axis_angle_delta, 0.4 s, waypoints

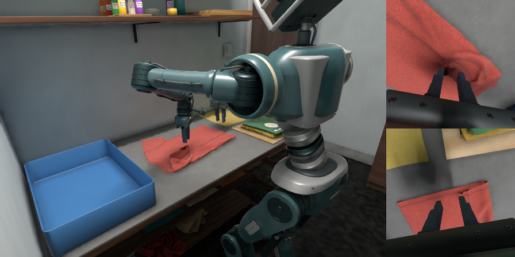R 536 -134 83, -7 -2 -100, -99 -12 7, 34. L 445 171 91, 0 0 -100, -58 81 0, 27. Base. Camera -380 723 570, 74 -54 -40, -60 -80 -4

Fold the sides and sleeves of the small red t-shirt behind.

right position: 0.0 0.0 0.0
left position: -0.4 -0.5 -4.1; rotation: 0.00 -0.01 -1.00 3.6
base: 0.0 0.0 0.0
